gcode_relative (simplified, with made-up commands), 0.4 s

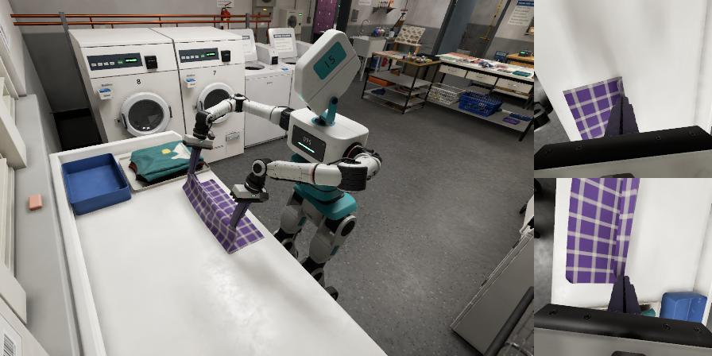R 542 -347 974, 37 12 -92, 93 -1 37, 2. L 547 69 974, 38 -12 -92, 92 -3 39, 3. Base. Camera 934 754 1731, -50 -65 -57, -81 58 6

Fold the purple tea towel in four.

T1 G91 G1 X-38.6 Y2.7 Z-15.7 A-0.9 B-3.7 C-0.5 S0.6
T2 G91 G1 X-37.1 Y-0.7 Z-16.4 A1.1 B-3.3 C-0.6 S3.9
